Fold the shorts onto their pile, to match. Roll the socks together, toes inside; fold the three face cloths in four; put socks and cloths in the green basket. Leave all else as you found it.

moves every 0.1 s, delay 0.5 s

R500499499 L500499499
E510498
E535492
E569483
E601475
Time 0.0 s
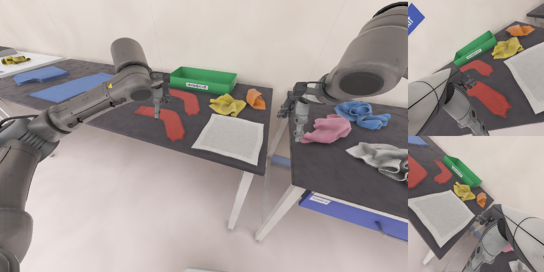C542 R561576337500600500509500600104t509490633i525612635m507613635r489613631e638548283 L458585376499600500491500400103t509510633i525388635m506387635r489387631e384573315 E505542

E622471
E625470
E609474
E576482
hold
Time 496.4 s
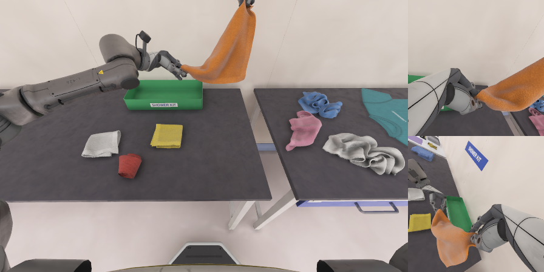C549 R531525398500600500430500571000t519549632i527563637m505557635r488552632e591493305 L477575391576565504505500400000t518455635i526443636m506445635r489449631e374560304 E500549

R504524498500505500500t504533480e504504501 L489471502500501519500t506457475
R501525498500505500500t504533480e502505502 L491472502500501520500t506457475
R499525499500506500500t504533480 L493473502500501520500t506457475
R498525499500507500500t504533480 L493473501500500519500t506457475
R496524498500507500500t504533480 L495475500500500517500t506457475
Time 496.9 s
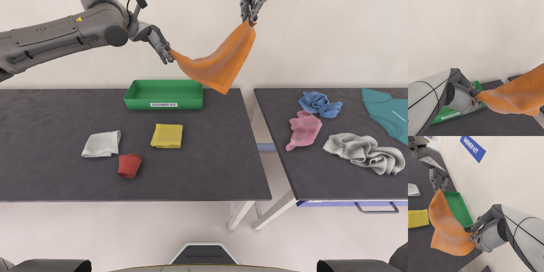C549 R535535398500600500435500576000t519549632i528563637m505557635r488552632e598495303 L467563393553585502501501400000t518455635i526443636m506445635r489449631e377538306 E500549

R495520498501506500500t504533480 L496478500500500515500t506457475
R495516498501504500500t504533480 L498484500500500511500t506457475
R497511498500503500500t504533480e495501504 L499489499501500508500t506457475
R498505499t504533480e495500503 L499495499t506457475
Rt504533480 Lt506457475
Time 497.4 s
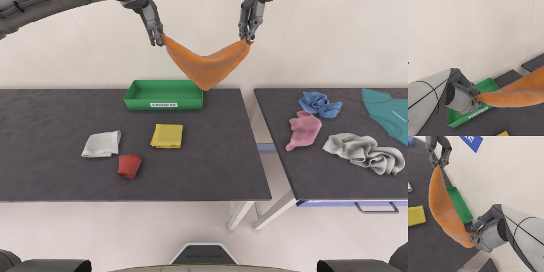C549 R536548398500600500442500582000t519549632i528563637m505557635r488552632e599496303 L460549394521598500500500400000t518454635i526443636m506445635r489449631e386523310 E500549

Rt504533480 Lt506457475
R500499498t504533480 Lt506457475
Rt504533480 Lt506457475
Rt504533480 Lt506457475
Rt504533480 Lt506457475
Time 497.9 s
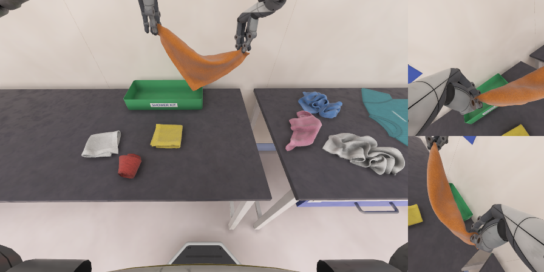C549 R534557398500600500449500586000t519549632i528563637m505557635r488552632e598496304 L458541395500600501499501400000t518454635i526443636m506446635r489449631e392517311 E500549

Rt504533480 Lt506457475
Rt504533480 Lt506457475
Rt504533480 Lt506457475
Rt504533480 Lt506457475
R499499499t504533480 Lt506457475
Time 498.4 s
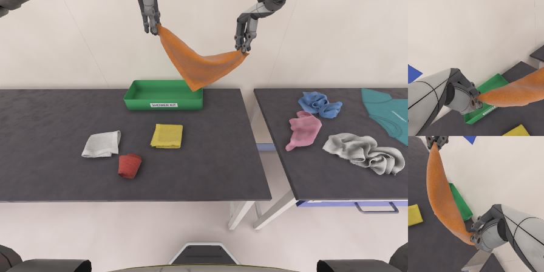C549 R534557398500600500449500586000t519549632i528563637m505557635r488552632e598496304 L458541395500600501500501400000t518454635i526443636m506446635r489449631e392517311 E500549

Rt504533480 Lt506457475
Rt504533480 Lt506457475
Rt504533480 Lt506457475
Rt504533480 Lt506457475
Rt504533480 Lt506457475
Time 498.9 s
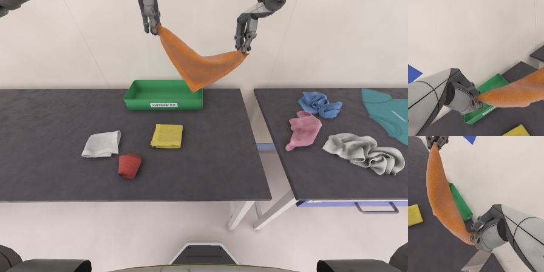C549 R534557398500600500449500586000t519549632i528563637m505557635r488552632e598496304 L458541395500600501500501400000t518454635i526443636m506446635r489449631e392517311 E500549

Rt504533480 Lt506457475
Rt504533480 Lt506457475
Rt504533480 Lt506457475
Rt504533480 Lt506457475
Rt504533480 Lt506457475
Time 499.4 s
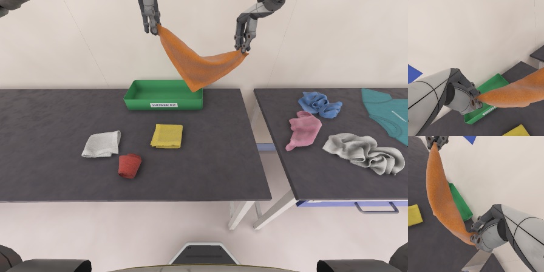C549 R534557398500600500449500586000t519549632i528563637m505557635r488552632e598496304 L458541395500600501500501400000t518454635i526443636m506446635r489449631e392517311 E500549

Rt504533480 Lt506457475
Rt504533480 Lt506457475
Rt504533480 Lt506457475
R500499496t504533480 L500499498500502500500t506457475
R500501492501501500500t504533480 L501498497500506500500t506457475
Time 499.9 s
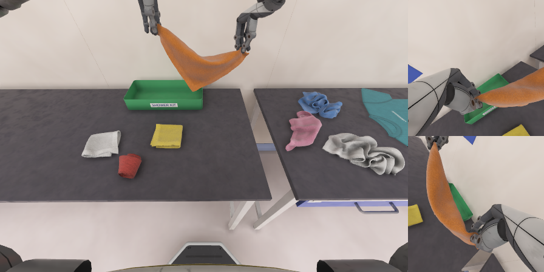C549 R534557398500600500449500586000t519549632i528563637m505557635r488552632e598496304 L458541395500600501500501400000t518454635i526443636m506446635r489449631e392517311 E500549

R499502487t504533480 L501498497500511500500t506457475
R498503483500502500500t504533480 L502497496500516500500t506458475
R496504481t504533480 L502497496500518500500t506458475
R496506481500502500500t504533480 L502497496500519500500t506458475
R495507481500502500500t504533480e500495495 L502497496500519500500t506458475
R494507482t504533480e499494495 L503497496500520500500t506458475
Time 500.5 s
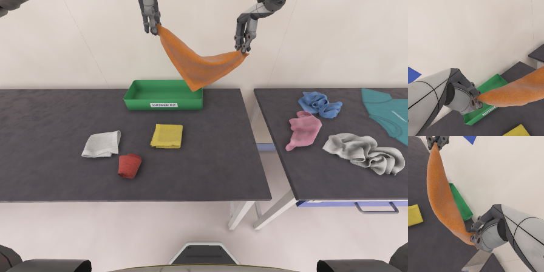C549 R534558396500600500450500586000t519549632i528563637m505557635r488552632e599495303 L458541395501600501496501400000t518454635i526443636m506446635r489449631e392517311 E500549

R494508482500502500500t504533480 L503497496500519500500t506458475
R494508483t504533480 L503497496500519500500t506459476
R494510484500502500500t504533480 L503497496499519500500t506459476
R493510484t504533480 L503497496499519500500t506459476e506502504
R492510485500502500500t504533480 L503497496500519500500t506459476
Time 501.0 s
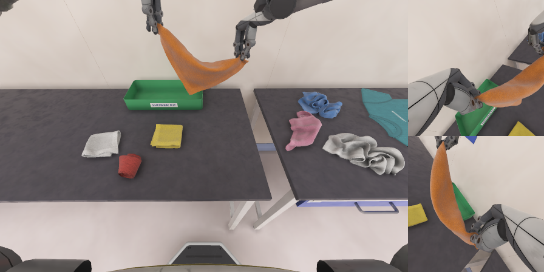C549 R532561388500600500453500588000t519549632i528563637m505557635r488552632e601492299 L459540394500600500465501406000t518454634i526443636m506446635r489449631e389519310 E500549

R492510485500502500500t504533480 L503498496500519500500t506460476
R491511486500502501500t504533480 L503498496500519500500t506460476
R491511487t504533480 L503498497500519500500t506460476
R491512488499502500500t504533480 L503498497500519500500t506460476
R490513488t504533480 L503498497500519500500t506460476
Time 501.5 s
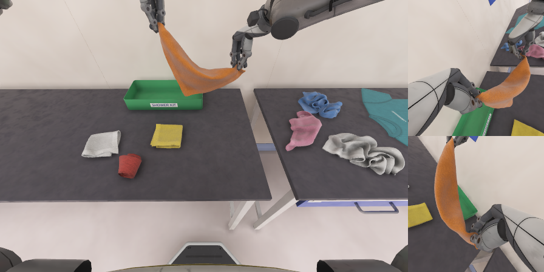C549 R528566380500600500455500589000t519549632i528563637m505557635r488552632e602490296 L460539392500600500435500424000t518452634i527442637m506452631r489449631e390521311 E500549

R488514488500502500500t504533480e492504509 L502498496500519500500t506460476
R487515489t504533480e492505511 L503498496499519500500t505460476
R486516489500502500500t504533480e492507513 L503497496500519500500t505460476
R486517490t504533480e491510514 L503498497500519500500t505460476
R485518490500502501500t504533480e490511514 L503499497500519500500t505460476
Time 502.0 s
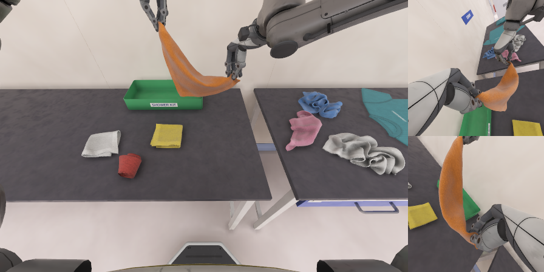C549 R524571374500600500458500591000t519549632i528563637m505557635r488552632e601490297 L462538391500600500413500450000t518452634i527442637m506452631r489449631e393523314 E500549

R484518490t504533480 L503498497500519500500t505460476
R483519490500502500500t504533480 L503497497500519500500t505461476i492528486
R482520491t504533480 L503498496500519501500t505461476
R482519492500501500500t504533480 L503499496500519501500t505461476
R483518493501501500500t504533480 L503499497500517501500t505461476
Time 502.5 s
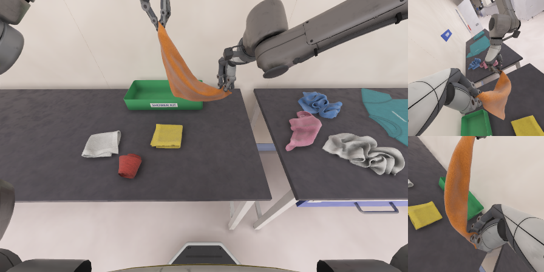C549 R517580368500600500461500592000t519550632i528563637m505557635r488552632e598493302 L463538390500600500401500483000t518451634i527442637m506452631r489449631e401524319 E500549

R485516494500502500500t504533480 L502498497500514500500t505461477
R489512496t504533480 L502498497500511500500t505461477
R492508497t504533480 L501499497500507501500t505461477
R496503498501500501500t504533480 L501499497500503501500t505461477
R499500498t504533480 Lt505461477
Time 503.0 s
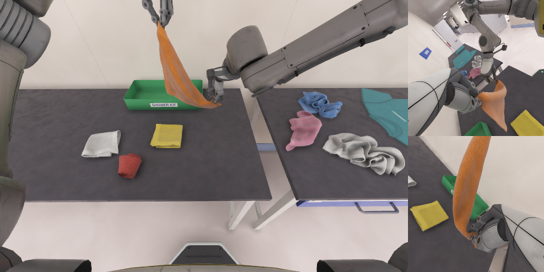C549 R508590364500600500464500593000t519550632i528563637m505557635r488552632e592499310 L464537389500600500401500517000t518451634i527442637m506452631r489449631e412522323 E500549

Rt504533480 Lt505461477
Rt504533480 L500499498500500500500t505461477
Rt504533480 Lt505461477i492529486
Rt504533480 Lt505461477
R501499499500500499500t503530483i493474488m501490494r500501500 L500500497t505461477
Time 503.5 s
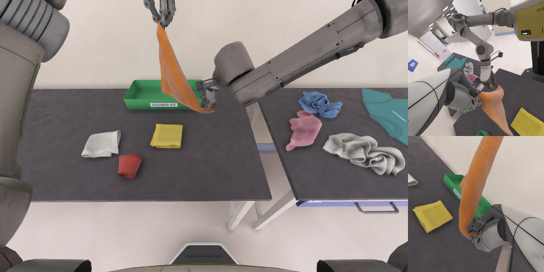C549 R503596363500600500466500594000t519550632i528563637m505557635r488552632e588504314 L465537389500600500406500534000t518451634i527441637m506452631r489449631e421520324 E500549

R502499498t500512493i495488494m501501497r500510501 Lt505461476
R502499498499500499500t497487501i498505498m501513500r500517500 Lt505461476
R502499498t496476503i498512499m501515500r500521500 Lt505461476m500505498
Rt495472504i498511499m501519502 Lt505461476
R501499498i499510500r500509500 Lt505461476
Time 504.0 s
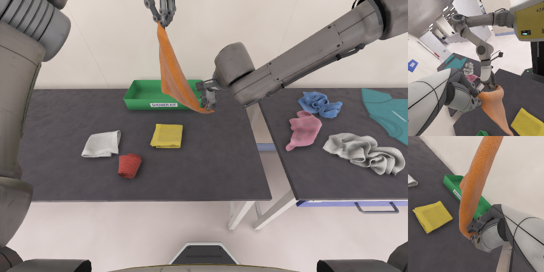C549 R503596363499600501466499594000t519550632i528563637m505557635r488552632e588504314 L465537389500600500406500534000t518450634i527441637m506452631r489449631e421520324 E500549

R503498498t499494500i500503500m500505500 Lt505460476i491530485
R508497498t500501500m500499500e504497497 Lt505460476
R512496499 Lt505460476
R513495500i500499500 Lt505460476
R513495499 Lt505461476
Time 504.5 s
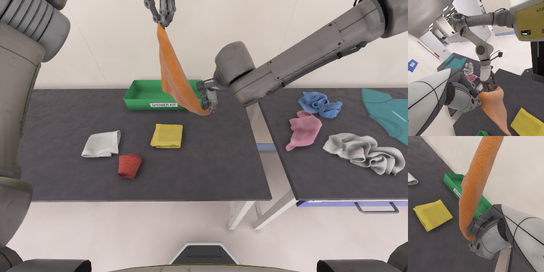C549 R503596362501600499466501594026t515530634i525573635m507572635r488573632e588503314 L465537389500600500406500534000t518450634i527441637m507452632r489449631e421520324 E500549

R513495499 Lt505461476
R515495500500500501500 Lt505461476
R517495502499500504500 Lt505461476
R519495503498500507500 Lt505461476
R520495504497500508500 Lt505461476
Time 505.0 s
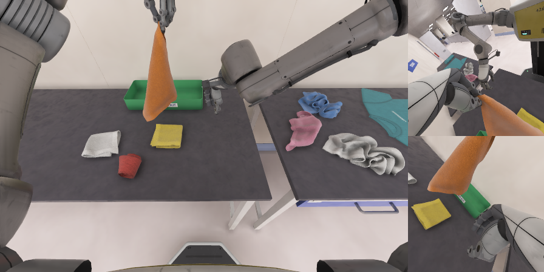C549 R507595362501600500466501594034t514525634i525576635m507576636r488577632e591502312 L465537389500600500406500534000t518450634i527441637m507453632r489449631e421520325 E500549

R520495503497501508500 Lt505461476
R519496503497501507500e518503489 Lt505461476
R515496502498500506500e513501491 Lt505461476
R508497501e506501496 Lt505461476
Lt505461476
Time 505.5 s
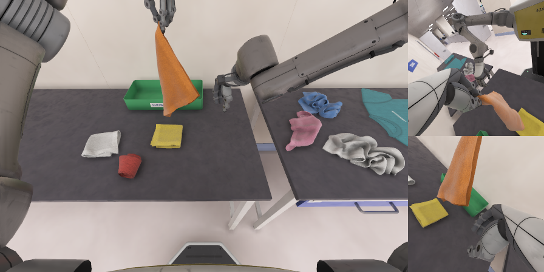C549 R515593363495600498465500594034t514525634i525576635m507576636r488577632e601503307 L465537389500600500406500534000t518450634i527441637m507453632r489449631e421520325 E500549

R499499499 Lt505461476
Lt505461476
Lt505461476
Lt505461476
Lt505461476
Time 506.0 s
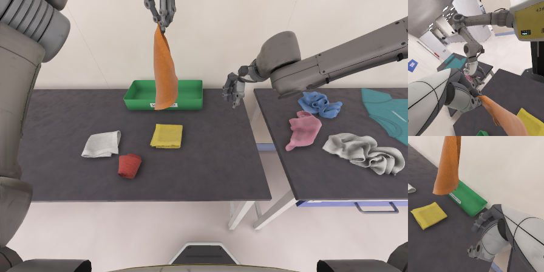C549 R523591365484599494466500594034t514525634i525576635m507576636r488577632e610504302 L465537389500600500406500534000t518450634i527441637m507453632r489449631e421521325 E500549

Lt505461476
Lt505461476
Lt505461476
Lt505461476
Lt505461476
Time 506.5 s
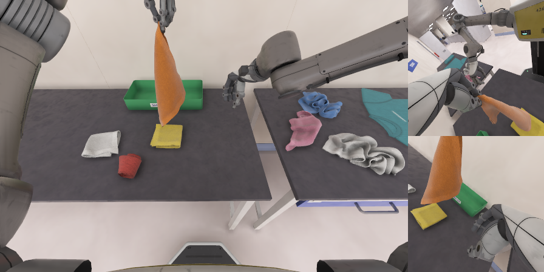C549 R523591365484599494466500594034t514525634i525576635m507576636r488577632e610504302 L465537389500600500406500534000t518450634i527441637m507453632r489449631e421520324 E500549

Lt505461476
Lt505461476
Lt505461476
Lt505461476
Lt505461476
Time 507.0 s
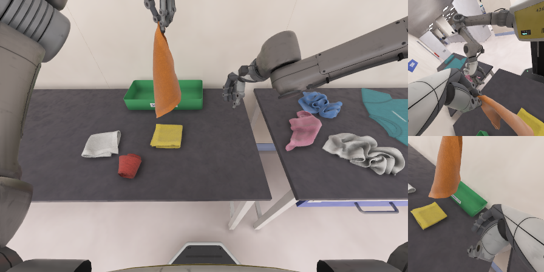C549 R523591365484599494466500594034t514525634i525576635m507576636r488577632e610504302 L465537389500600499406500534000t518450634i527441637m507453632r489449631e421520324 E500549

Lt505461476
Lt505461476
Lt505461476
Lt505461476
Lt505461476
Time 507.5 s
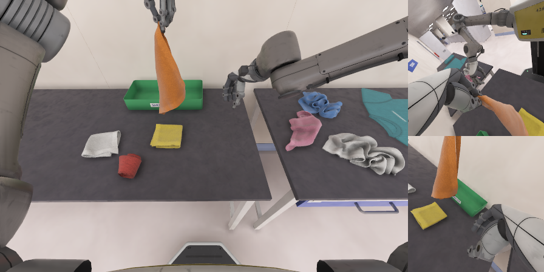C549 R523591365484599494466500594034t514525634i525576635m507576636r488577632e610504302 L465537389500600500406500534000t518450634i527441637m507453632r489449631e421520324 E500549

Lt505461476
Lt505461476
Lt505461476
Lt505461476
Lt505461476
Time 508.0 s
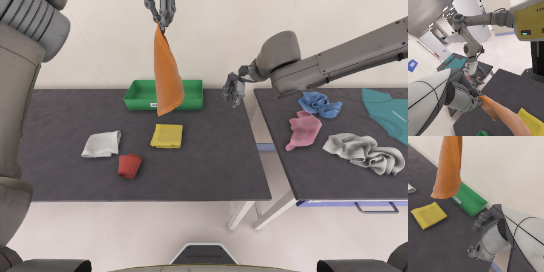C549 R523591365484599494466500594034t514525634i525576635m507576636r488577632e610504302 L465537389500600500406500534000t518450634i527441637m507453632r489449631e421520324 E500549

Lt505461476
Lt505461476
Lt505461476
Lt505461476
Lt505461476
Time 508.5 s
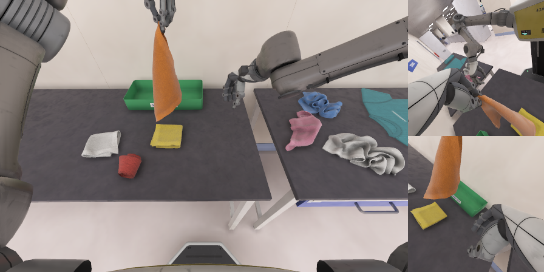C549 R523591365484599494466500594034t514525634i525576635m507576636r488577632e610504302 L465537389500600500406500534000t518450634i527441637m507453632r489449631e421520324 E500549

Lt505461476
Lt505461476
Lt505461476
Lt505461476
Lt505461476
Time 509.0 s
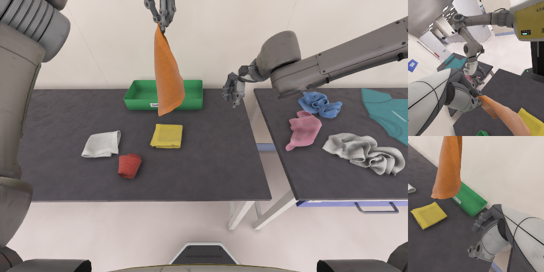C549 R523591365484599494466500594034t514525634i525576635m507576636r488577632e610504302 L465537389500600500406500534000t518450634i527441637m507453632r489449631e421520324 E500549

Lt505461476
Lt505461476
Lt505461476
Lt505461476
L500499498500496500500t505461476
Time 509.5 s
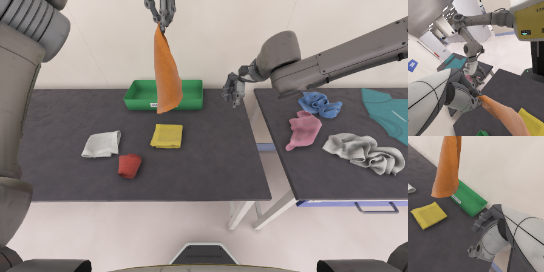C549 R523591365484599494466500594034t514525634i525576635m507576636r488577632e610504302 L465537389500600500406500534000t518450634i527441637m507453632r489449631e421520324 E500549

L500499498500491500500t505461476
L500499499500485500500t505461476e483502496
L500498499500482500500t505461476
L500498499500480500500t505461476
L500499499501480499500t505461476
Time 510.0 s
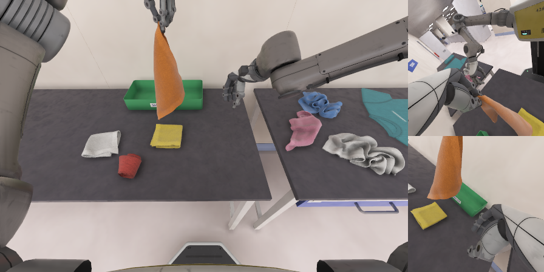C549 R523591365484599494466500594034t514525634i525576635m507576636r488577632e610504302 L465537389500600500406500534000t518450634i527441637m507453632r489449631e421520324 E500549

L500499499501480499500t505461476
L501498499500480499500t505461476
L501498500500480499500t505461476
L501498500500480500500t505461476
L501498500501480500500t505461476e488496493
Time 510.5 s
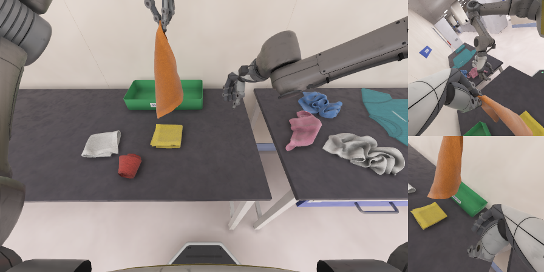C549 R523591365484599494466500594034t514525634i525576635m507576636r488577632e610504302 L466537389499600499400499509000t519450634i528441637m507453632r489449631e411522322 E500549

L501498500501481500500t505461476
L501498499501481500500t505461476
L501499500500480500500t505461476
L501499500500480499500t505461476i490530486
L501499500500480499500t505461476
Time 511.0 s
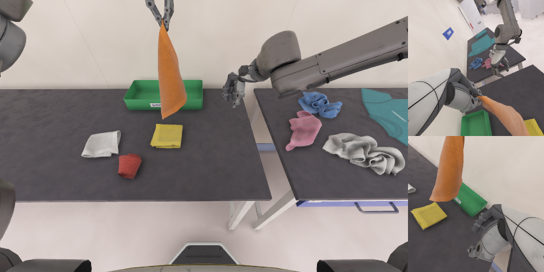C549 R523591365484599494466500594034t514525634i525576635m507576636r488577632e610504302 L466537390500600499404500472000t519450634i528441637m507453632r489449631e401523318 E500549

L501498500501480500500t505461476
L501498500501480500500t506459476i490530485m499504497
L501498500500480500500t506459476
L502499500500480500500t506459476e503492499
L502500500500480500500t506459476
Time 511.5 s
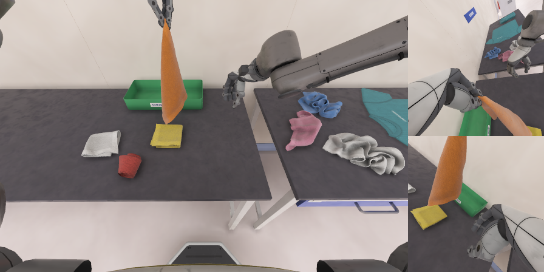C549 R523591365484599494466500594034t514525634i525576635m507576636r488577632e610504302 L467536391500600499417499444000t519449634i528441637m507453632r489449631e395520314 E500549

L501499500500481500500t506459476
L501499500500481501500t505460476
L501499500501480501500t505460476
L501499501501480500500t505460476m499505497
L501499501500480500500t505460476
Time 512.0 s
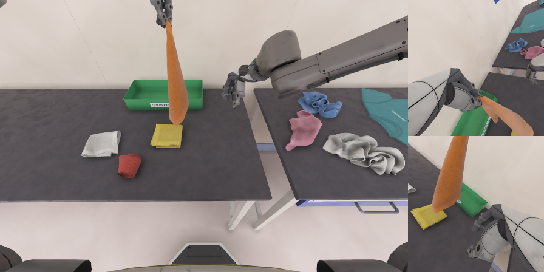C549 R523591365484599494466500594034t514525634i525576635m507576636r488577632e610504302 L467536392500600500446500416000t518450634i528441637m507453631r489449631e394517312 E500549

L501499500500480500500t505460476
L501498500500480500500t505460476e515492504
L501499500500480500500t505460476
L501499501500480501500t505460476
L501499501500480501500t505460475
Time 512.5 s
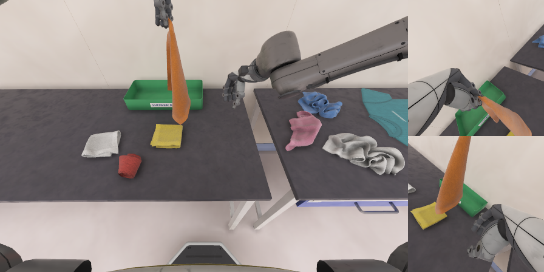C549 R523591365484599494466500594034t514525634i525576635m507576636r488577632e610504302 L468536393500600500475500403000t519449634i528441637m507453631r489449631e396514312 E500549

L501499501500480500500t505460475
L502499500500481500500t505460475
L501499501500481500500t505460476
L501499501500480501500t505460476
L500499501500480501500t505460476e524495505
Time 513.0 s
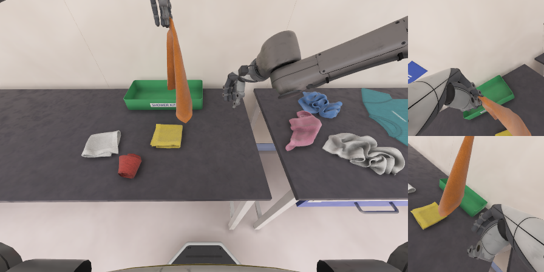C549 R523591365484599494466500594034t514525634i525576635m507576636r488577632e610504302 L468536394500600500515500401000t519449634i528441637m507453631r489449631e403510314 E500549

L501499500500480500500t505460476
L501499500500480500500t505460476e525493503
L501499501500480500500t505460476e529486500
L500499501500480501500t505460475e531483497
L501498501501481501500t505460475e532483496
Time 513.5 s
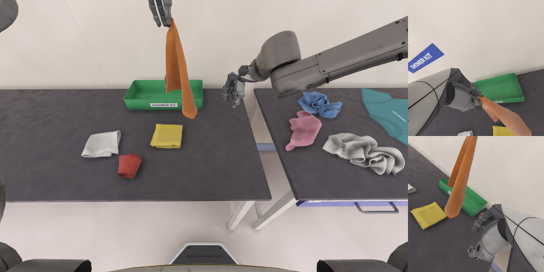C549 R523591365484599494466500594034t514525634i525576635m507576636r488577632e610504302 L469536395500600500548500412000t519449634i528441637m507453631r489449631e413508317 E500549

L501498501501481500500t505460476e534486496
L500499500500482500500t505460476e534490497
L500499500500483500500t505460476e532495499
L500499500500487500500t505460476e527499501
L499499500500490500500t505460476
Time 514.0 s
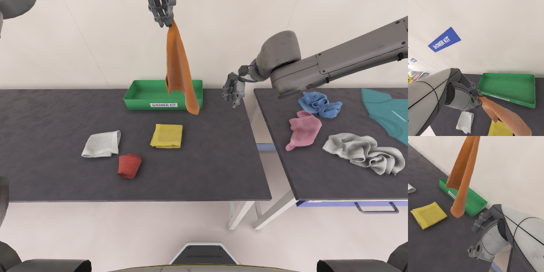C549 R523591365484599494466500594034t514525634i525576635m507576636r488577632e610504302 L469536396500600500576499435000t519449634i528441637m507453631r489449631e425501317 E500549

Lt505460476
L498499498501498501500t505460476
Lt505460475
L499499498t505460475
Lt505460476
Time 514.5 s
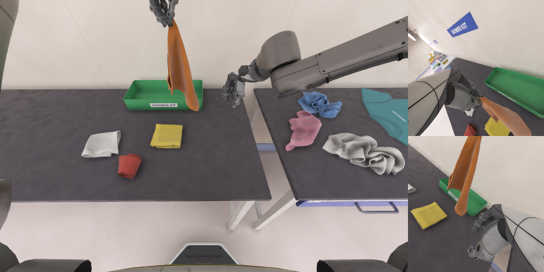C549 R523591365484599494466500594034t514525634i525576635m507576636r488577632e609504302 L470536397500600500592500461000t519449634i528441637m507454631r489449631e439495315 E500549

Lt505460476
Lt505460476
Lt505460476
Lt505460475
Lt505460475
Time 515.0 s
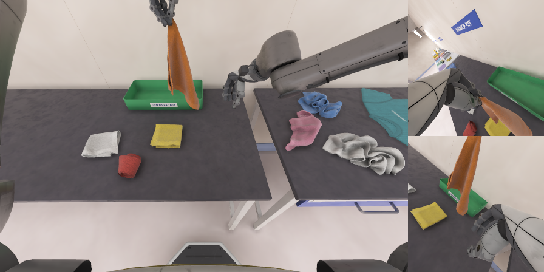C549 R523591365484599494466500594034t514525634i525576635m507576636r488577632e610504302 L470536397500600501594501466000t519449634i528441637m507454631r489449631e441496315 E500549

Lt505460476
Lt505460476
Lt505460476
Lt505460476
L498499498t505460476
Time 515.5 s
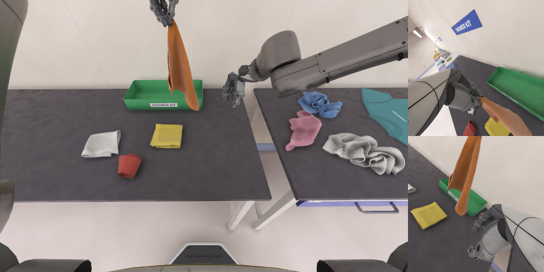C549 R523591365484599494466500594034t514525634i525576635m507576636r488577632e610504302 L470536397499600500594501466000t519449634i528441637m507454631r489449631e442496315 E500549

L497499498t505460476
Lt505460476e504501501
Lt505460476
Lt505460476
Lt505460476
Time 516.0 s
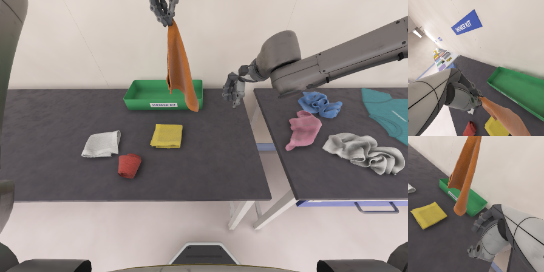C549 R523591365484599494466500594034t514525634i525576635m507576636r488577632e610504302 L470536397499600500594501466000t519449634i528441637m507454631r489449631e441496315 E500549

Lt505460476
Lt505460476
Lt505460476
Lt505460476
Lt505460476
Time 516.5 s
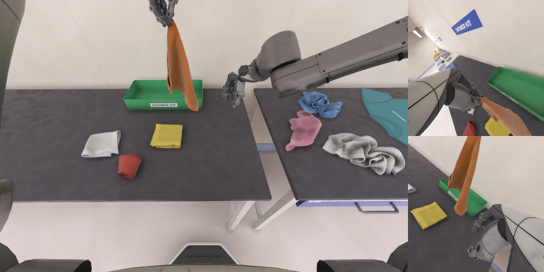C549 R523591365484599494466500594034t514525634i525576635m507576636r488577632e610504302 L470536397499600500594501466000t519449634i528441637m507454631r489449631e441495315 E500549

Lt505460476
Rt500502500i500499500m500498500r500498499 Lt505460476
R496499498500503503500t501505500i500495500m500495500r500494499 Lt505460476
R491500497500506506500t501506500m500494500 Lt505460476
R487501497500510509500t500502500i500499500m500499500 Lt505460476
R485501497500513511500t501513497i499494499m500496499 Lt505460476
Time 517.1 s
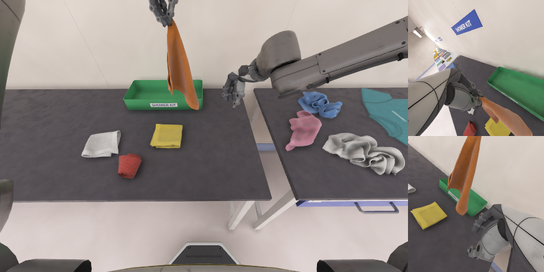C549 R523591365484599494466500594034t514525634i525576635m507576636r488577632e610504302 L470536397499600500594501466000t519449634i528441637m507454631r489449631e441495315 E500549

R483501496500514513500t500501500i500499500m500499500 Lt505460476
R482501496500514513500t501509498i499494499m500496499 Lt505460476
R482501497501514513500t499495501i500501500m500501500 Lt505460476
R482502497501514513500m500501500 Lt505460476
R482502497500514514500 Lt505460476
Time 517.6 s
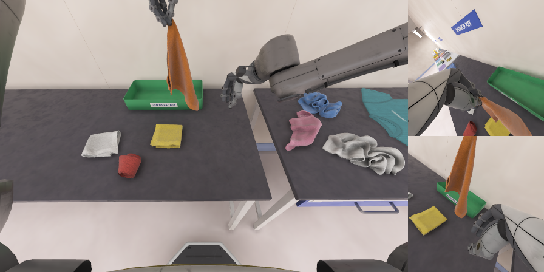C549 R520591365477597495473498596024t515530634i525571635m507571636r488571631e611509303 L470536397499600500594501466000t519449634i528441637m507454631r489449631e441495315 E500549

R483502497500514514500e495525512 Lt505460476
R483502497500514513500 Lt505460476
R482502497501514513500 Lt505460476
R482501497501513513500 Lt505460476
R482502497501513513500e490534514 Lt505460476
